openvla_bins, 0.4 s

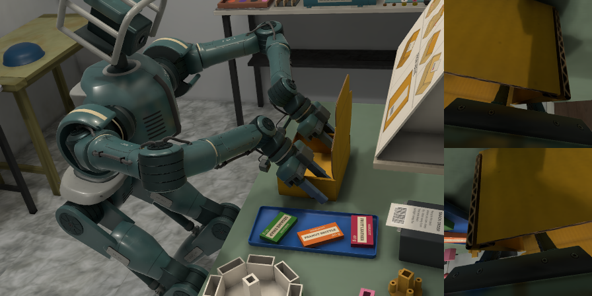R 243 98 1205, 75 65 12, 36 -55 76, 59. L 312 -8 1355, 74 66 13, 35 -55 76, 30. Base. Camera 1529, -14 -83 -53

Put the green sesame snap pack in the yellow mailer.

93 88 109 144 137 137 137 100 83 116 121 107 129 70 128 128 128
